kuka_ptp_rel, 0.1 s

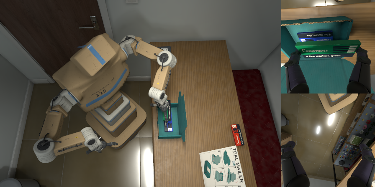R joints 126 45 -119 127 -72 17 108, 325 -294 160, 0 1 -100, 50 87 1, 126, tips 0 -94 133, 0 92 134. L joints 111 10 -119 92 -73 7 123, 449 189 113, 17 18 -97, -68 73 1, 126, tips 0 81 142, 0 -81 142. Torso joints 465. Base. Camera 660 -249 1501, -29 27 -92, 73 68 -3

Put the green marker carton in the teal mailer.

R: PTP_REL {A1 0.01, A2 -0.03, A3 0.02, A4 0.04, A5 0.00, A6 0.01, A7 0.07}
L: PTP_REL {A1 -0.70, A2 -3.58, A3 -0.96, A4 -5.21, A5 -0.52, A6 0.33, A7 -1.27}
